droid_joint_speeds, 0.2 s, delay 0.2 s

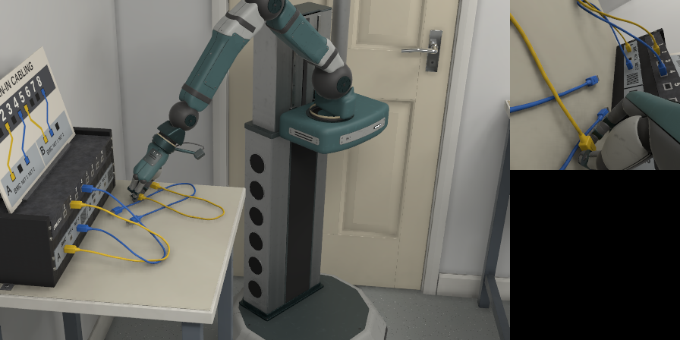R joints 102 37 107 -7 -38, -79 -590 17, -41 -12 -91, 29 -96 -1, 2, tips 15 34 124, 16 59 126, 7 44 66. Torso joints 595. Base. Camera 1360 -1618 949, -63 64 -44, 71 71 1

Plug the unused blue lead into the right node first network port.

[-0.36, -0.02, 0.06, -0.19, -0.30, 1.00, 0.000, -0.022, 0.008, -0.002, 0.024, 0.007, 0.000, 0.000, 0.000, 0.000, 0.000, 0.000, 0.00]
